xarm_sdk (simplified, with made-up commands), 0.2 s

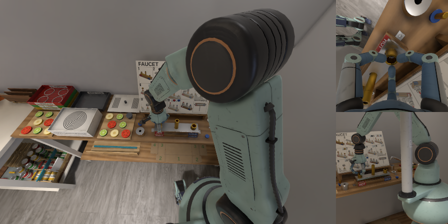R 375 214 78, 0 0 -100, 100 -4 0, 25, tips 0 -22 132, 18 9 132, -18 10 132. Base. Camera 43 202 689, 56 -7 -82, -12 -99 0
arm.set_servo_cartesian([375.5, 214.4, 78.5, -180.0, -0.1, 88.0])
arm.set_gripper_position(152)
arm.move_thumb(0.0, -21.6, 131.7)
arm.move_index(17.7, 9.4, 131.7)
arm.move_middle(-17.7, 9.9, 131.9)
base.move(0.0, 0.0, 0.0)

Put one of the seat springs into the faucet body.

arm.set_servo_cartesian([375.5, 214.4, 78.0, -180.0, -0.1, 88.0])
arm.set_gripper_position(201)
arm.move_thumb(0.0, -24.9, 132.8)
arm.move_index(21.7, 12.4, 132.7)
arm.move_middle(-20.7, 11.9, 132.9)
base.move(-0.1, 0.0, 0.0)
